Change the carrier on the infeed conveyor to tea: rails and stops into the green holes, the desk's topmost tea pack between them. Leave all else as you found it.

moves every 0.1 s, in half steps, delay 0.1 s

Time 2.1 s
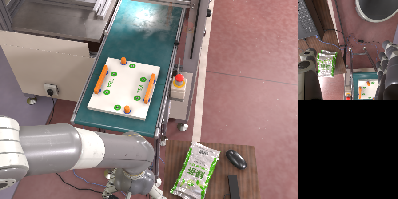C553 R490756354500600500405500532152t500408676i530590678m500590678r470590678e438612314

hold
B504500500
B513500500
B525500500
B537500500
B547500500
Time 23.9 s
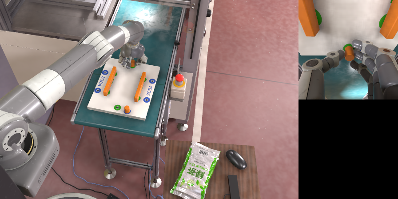C553 R480813552497597525403492521025t500478675i530518676m500526679r470518676e456695454

R498446466t500485501i500516502m500511500r500516502
R495462434498500501500i500514501m500508499r500514501e543412461
R495478413e544416453
R495494400497500503500t500495500i500504500r500504500
R493502393495500503500
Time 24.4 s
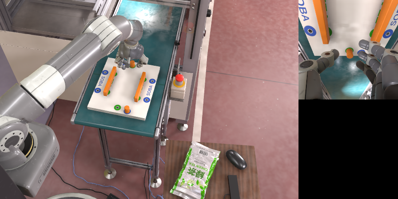C553 R479804534497597524403492522049t500464676i530534678m500536678r470534678e465671444

R493502393i500501500
R496502392496498501500m500499500r500501500
R493502393495498503500
R493502393495500503500
R495504394
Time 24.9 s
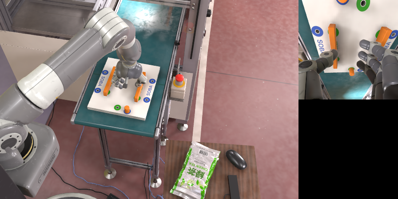C553 R478804504496598521403492521049t500463676i530535678m500535678r470535678e471656432

R494504398496500501500
R494504404495500503500
R495508429
R498516458498500501500
R499516483
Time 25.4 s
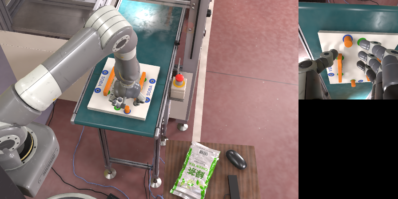C553 R476806482495598520403491522049t500463676i530535678m500535678r470535678e473650425

R499508496
hold
hold
R500518500t500502500i500498500m500498500r500498500
R500536500t500510500i500490500m500490500r500490500
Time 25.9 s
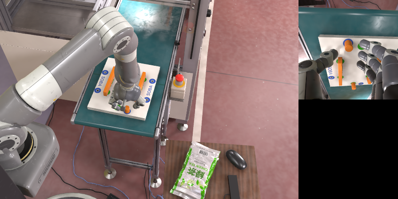C553 R476809481495598519403491522049t500463676i530535678m500535678r470535678e473652426

R500540500t500512500i500489500m500488500r500489500
R500534500t500512500i500489500m500488500r500489500
R498520499m500494500
Rt500503499i500499500m500499500r500499500
Rt500504498i500499499m500498499r500499499
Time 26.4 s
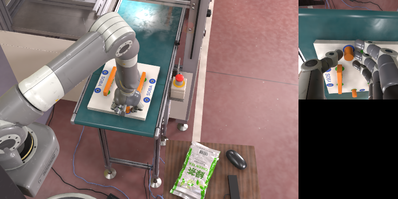C553 R476816481495598519403491521024t500476676i530522678m500523678r470523678e474658429

Rt500507497i500497499m500496498r500497499
Ri500497499
Rt500507498i500496499m500495499r500496499
Rm500494499
Rm500493499
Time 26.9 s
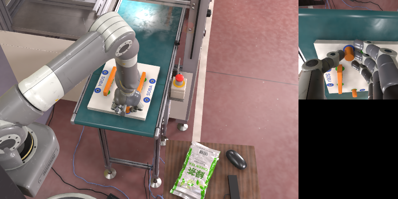C553 R476816481495598519403491522020t500480674i530519676m500523678r470519676e474657429

Ri500498500m500492498r500498500
R500496500t500504499m500491497
R500482500
R498470501t500505499r500499500
R486468506i500499500m500491498
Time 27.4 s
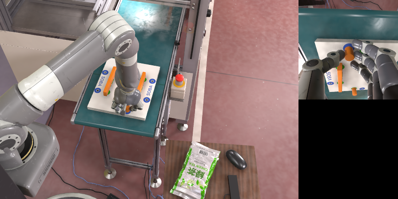C553 R476813481495598519403491522019t500480674i530517676m500523678r470517676e474656428

R469472511r500499500
R456484520
R451498523t500506498i500499500m500490497r500499500
R463510518
R478518510r500499500
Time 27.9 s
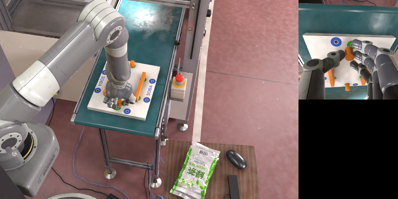C553 R466810486495598519403491522019t500481674i530516676m500523679r470516676e466651434

R491514503
hold
hold
hold
R500502500
R500504500
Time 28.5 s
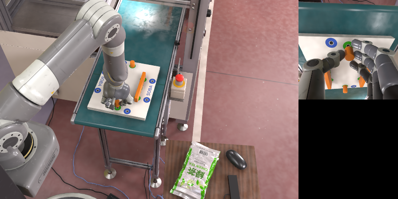C553 R465812486495598519403491522019t500481674i530515676m500523679r470515676e465652436

R500506500
R500508500
R500510500
R500510500
R498508499
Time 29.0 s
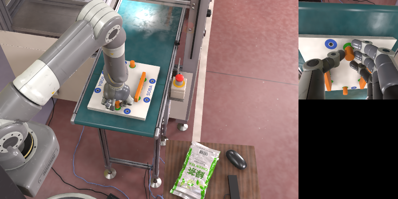C553 R465814486495598519403491522019t500481674i530515676m500523679r470515676e465654437

R498508499
R500510500
R500510500
R500506500
hold
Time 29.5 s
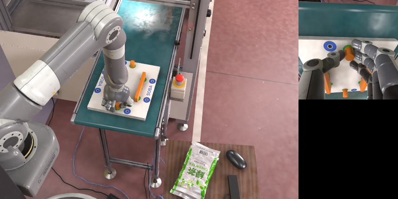C553 R464816486495598519403491522019t500481674i530515676m500523679r470515676e465656438

hold
Rt500503499m500494498
R500498500t500501500m500499500
R500494500t500498500i500502500m500502500r500502500
R500488500t500497500i500503500m500503500r500503500
R500466500t500496500i500505500m500503500r500505500
R501442498t500491501i500510501m500507500r500510501
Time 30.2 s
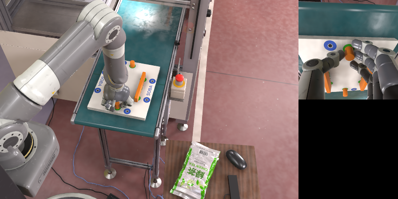C553 R465814486495598519403491522024t500479674i530517676m500526679r470517676e465653437

R507420492t500483501i500518501m500514499r500519501
R518412482t500476501i500525501m500520499r500521501
R536426463498502499500t500471501i500528501m500523500r500524502
R555448444494504500500t500470500i500528501m500526500r500528501
R567474433494504500500t500473500i500527500m500526500r500531500
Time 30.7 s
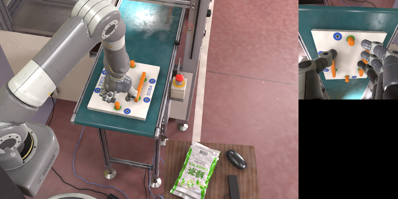C553 R471794480497598518403493523075t500451676i530548678m500550679r470545679e467637421

R575494427496504501500t500470499i500526499m500526499r500526499
R573502426496506501500t500470499i500528499m500527499r500527499
R573500426494506500500t500480500i500522499m500516500r500522499
R573500426494504500500t500490501i500513500
R573500426494504500500t500497501m500504500
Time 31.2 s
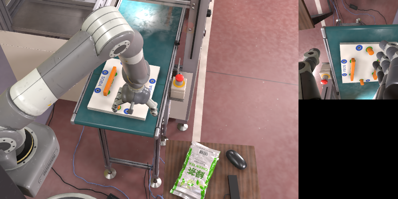C553 R491791460497599513404494527151t500412676i530589678m500587678r470588678e477637403

R573500426494506498500t500497500
R573500426494506498500t500496499
R573500426494504498500
R573500426496504501500
R573500426496506501500
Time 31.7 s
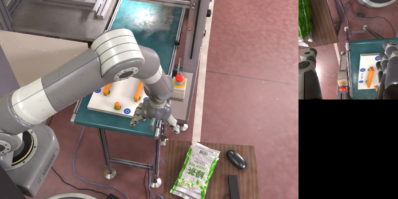C553 R511792439498600508405495532152t500407676i530591678m500591678r470590678e483640387

R573500426494506498500
R570500427494504498500
R570500427494504498500
R573506426494506498500
R572514428494506500500
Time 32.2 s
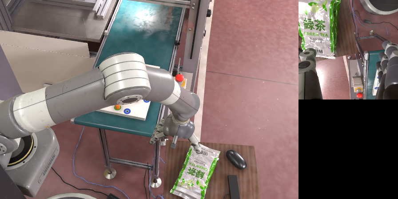C553 R529792420498600504407497536152t500407676i530591678m500591678r470590678e486644377

R566524435
R557534444496502499500
R540534458
R525526474
R512512487
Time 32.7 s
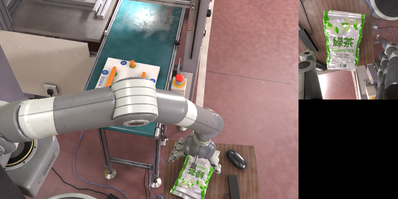C553 R546799403498600501408498539152t500407676i530591678m500591678r470590678e491657369

R503502497
hold
hold
R505518510t500504500i500496500m500496500r500495500
R511538520500502500500t500512500i500488500m500488500r500487500
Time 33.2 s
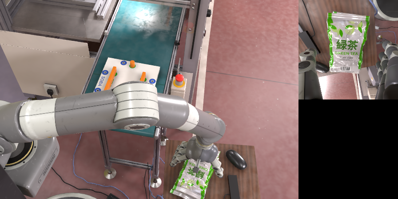C553 R548801402499600500408499539152t500407676i530591678m500590678r470590678e492659370

R513560525t500512500i500489500m500489500r500488500
R514570523t500510499i500490499m500490499r500488500
R507560512t500508499i500490499m500490499r500488500
R503542505t500507500i500489500m500489500r500488500
R501520502t500506500i500488500m500488500r500488500
